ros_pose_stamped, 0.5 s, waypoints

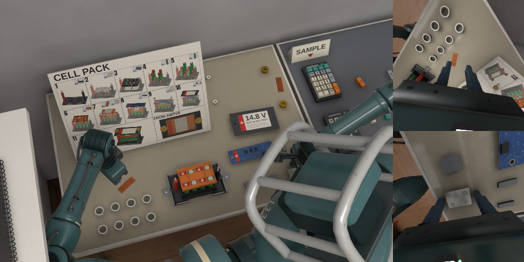R 256 -199 816, 0 0 -100, 97 -25 0, 72. L 463 295 917, 0 0 -100, 94 33 0, 33. Base. Camera -48 318 2144, 39 -21 -90, -46 -89 2
right_pose: {position: {x: 0.2560, y: -0.1995, z: 0.8158}, orientation: {x: -0.792, y: -0.611, z: 0.000, w: 0.003}}
right_gripper: {position: 0.0717}
left_pose: {position: {x: 0.4630, y: 0.2951, z: 0.9165}, orientation: {x: -0.577, y: -0.816, z: 0.000, w: 0.002}}
left_gripper: {position: 0.0333}
base: {forward: 0.0000, left: 0.0000, turn_left: 0.000}

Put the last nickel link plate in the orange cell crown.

right_pose: {position: {x: 0.2561, y: -0.1995, z: 0.8161}, orientation: {x: -0.789, y: -0.614, z: 0.000, w: 0.003}}
right_gripper: {position: 0.0451}
left_pose: {position: {x: 0.4630, y: 0.2951, z: 0.9165}, orientation: {x: -0.578, y: -0.816, z: 0.002, w: 0.002}}
left_gripper: {position: 0.0323}
base: {forward: -0.0007, left: -0.0002, turn_left: 0.000}
